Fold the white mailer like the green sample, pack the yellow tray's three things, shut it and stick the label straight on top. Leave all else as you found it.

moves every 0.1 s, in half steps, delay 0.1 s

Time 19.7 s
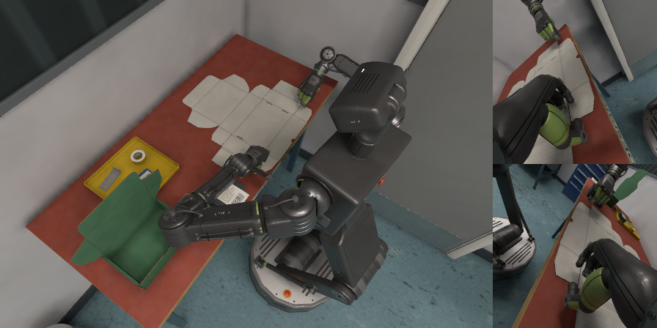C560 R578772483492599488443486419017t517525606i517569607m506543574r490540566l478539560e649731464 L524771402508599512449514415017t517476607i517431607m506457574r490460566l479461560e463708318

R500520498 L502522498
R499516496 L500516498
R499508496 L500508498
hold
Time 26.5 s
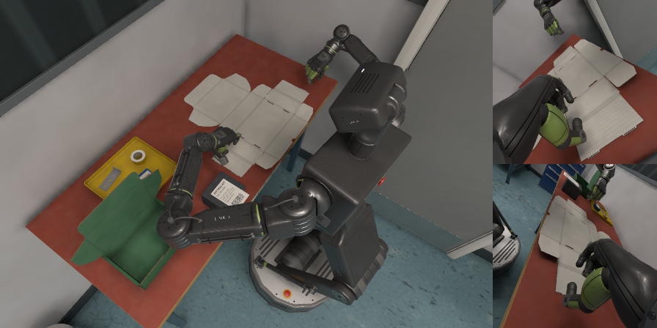C560 R585758505487598487429482432017t517524607i517569607m506543574r490540566l478539560e647724469 L493757412512598513434518427016t517475606i517431607m506457574r490460566l479461560e463707316

R495570519 L480572499
R493564505 L492566503
R494548499 L499548504e504518516
R497532496 L500532502
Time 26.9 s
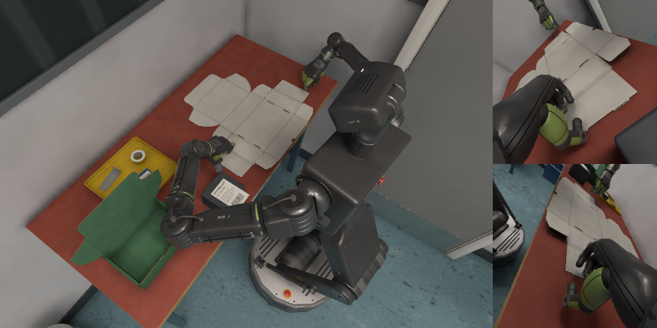C560 R584773509490599490428486432017t517524607i517569607m506543574r490540566l478539560e640728470 L488773412510599510433514427016t517475606i517431607m506457574r490460566l479461560e464713318

R497522496 L502522500
R497512496 L502516498
Lt500501501
hold
